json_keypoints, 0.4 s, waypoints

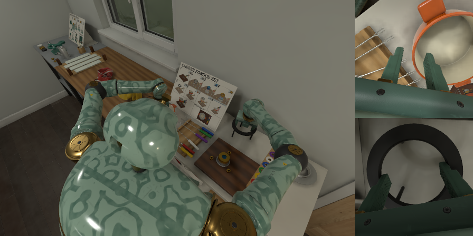R 671 -216 82, 27 1 -96, 0 -100 -1, 78. L 512 236 114, -1 0 -100, 87 50 -1, 34. Base. Camera -14 -175 824, 57 34 -75, 47 -88 -4
{"right": {"points": [639.2, -216.5, 197.1, 671.6, -166.7, 81.9, 671.3, -264.5, 81.1]}, "left": {"points": [513.3, 236.9, 234.4, 535.1, 249.8, 114.1, 488.8, 222.9, 114.7]}, "base": [0.0, 0.0, 0.000]}

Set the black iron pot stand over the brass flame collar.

{"right": {"points": [602.3, -206.3, 251.7, 639.6, -158.4, 136.5, 628.5, -259.3, 135.6]}, "left": {"points": [513.1, 237.8, 233.7, 535.4, 250.3, 113.4, 488.8, 223.8, 114.0]}}
